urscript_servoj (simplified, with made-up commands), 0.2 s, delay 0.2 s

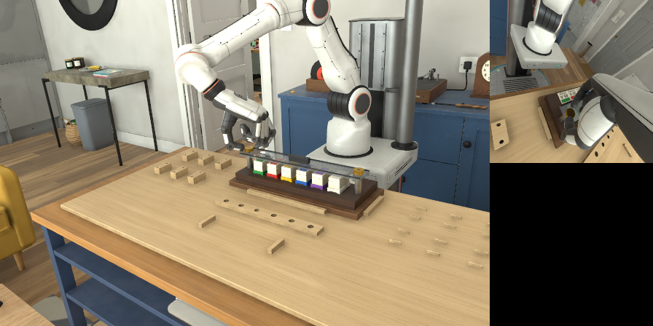R joints 19 22 88 -25 126 167, 500 -91 941, 0 0 -100, -62 79 0, 13, tips 24 41 155, 25 90 156, 9 61 101, -14 57 88, -31 56 79. Torso joints 407. Base. Camera 1372 619 1358, -71 -60 -37, -62 78 -7
servoj([0.3286, 0.3886, 1.5407, -0.4348, 2.2011, 2.9135])
rq_move(231)
set_thumb([0.024, 0.041, 0.155])
set_index([0.025, 0.090, 0.156])
set_middle([0.009, 0.061, 0.101])
set_ring([-0.014, 0.057, 0.088])
set_little([-0.031, 0.056, 0.079])
set_torso([0.407])
set_base([0.000, 0.000, 0.0000])

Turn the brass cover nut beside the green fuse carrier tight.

servoj([0.2876, 0.4085, 1.5112, -0.5652, 2.2841, 2.7332])
set_middle([0.008, 0.062, 0.104])
set_ring([-0.014, 0.057, 0.092])
set_little([-0.031, 0.057, 0.084])
set_base([0.000, 0.000, 0.0001])
